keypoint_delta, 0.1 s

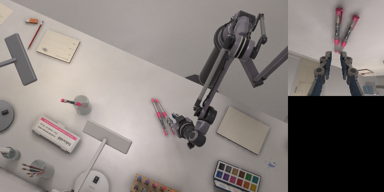R 173 1294 343, -29 79 54, -88 0 -47, 20. Camera 1380, 4 95 32, 100 -4 0

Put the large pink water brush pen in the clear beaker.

R499503500501501500501501500
